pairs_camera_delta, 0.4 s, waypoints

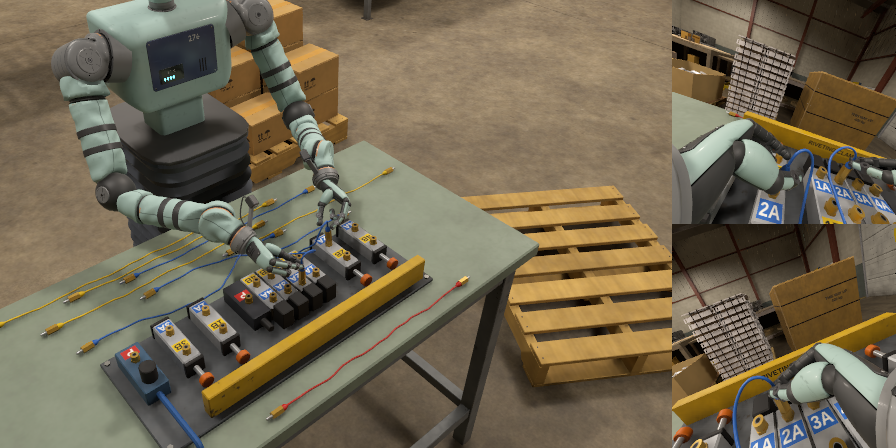R -82 88 1369, 90 24 37, 15 62 -77, 0, tips 14 34 106, 14 46 106, 5 37 58. L -21 -2 1468, -37 85 -38, -92 -26 30, 10, tips 13 -23 105, 13 -55 105, 5 -37 63. Base. Camera 1036, 2 -78 -63

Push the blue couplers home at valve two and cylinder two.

R: position x=+1 y=+10 z=+7 rotation rx=+0.4 ry=-0.5 rz=+0.9 grip=+1 thumb thumb_x=-1 thumb_y=+12 thumb_z=-4 index index_x=+1 index_y=-13 index_z=-5 middle middle_x=+0 middle_y=+0 middle_z=-1 | L: position x=+3 y=+2 z=-1 rotation rx=+0.0 ry=+0.0 rz=+0.1 grip=-8 thumb thumb_x=+0 thumb_y=-5 thumb_z=+0 index index_x=+0 index_y=+4 index_z=+0 middle middle_x=+0 middle_y=+0 middle_z=+0 | base forward=+0 left=+0 turn_left=+0.0
